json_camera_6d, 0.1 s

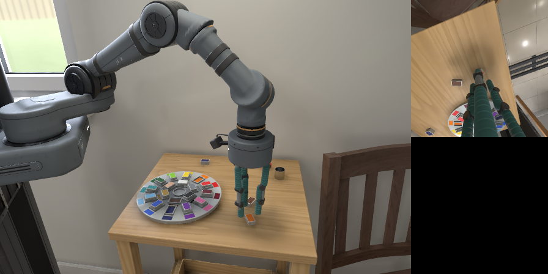R 106 175 719, 3 91 40, 19 39 -90, 35. Base. Camera 500, -4 -91 -41
{"arm": {"position": [0.106, 0.175, 0.719], "rotation": [0.982, -0.101, 0.159, 0.186, 0.393, -0.900], "gripper": 0.035}, "base": [0.000, 0.000, 0.000]}

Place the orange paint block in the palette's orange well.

{"arm": {"position": [0.111, 0.182, 0.720], "rotation": [0.983, -0.107, 0.149, 0.179, 0.392, -0.902], "gripper": 0.035}, "base": [0.000, 0.000, 0.000]}
